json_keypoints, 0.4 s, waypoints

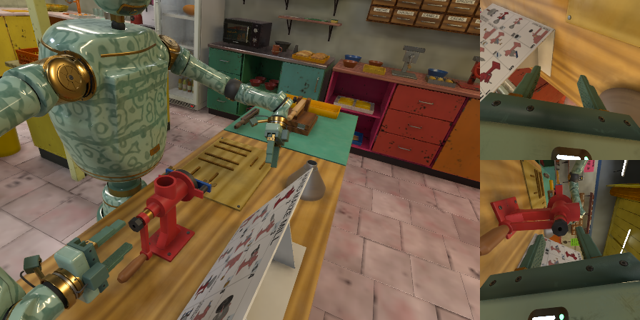R 320 -395 151, 13 99 0, -16 2 99, 55. L 553 73 147, 11 -64 -76, 18 77 -62, 66. Base. Camera 645 -735 622, -21 83 -51, 95 30 10
{"right": {"points": [304.5, -514.4, 151.7, 325.5, -396.2, 114.6, 313.7, -394.6, 188.2]}, "left": {"points": [539.1, 150.0, 238.5, 560.2, 106.0, 120.7, 545.1, 40.1, 174.0]}, "base": [0.0, 0.0, 0.000]}

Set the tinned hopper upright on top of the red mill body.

{"right": {"points": [304.5, -514.6, 151.7, 325.5, -396.3, 114.6, 313.5, -394.6, 188.2]}, "left": {"points": [620.0, 183.7, 262.1, 654.0, 193.2, 139.7, 636.5, 111.1, 158.6]}}
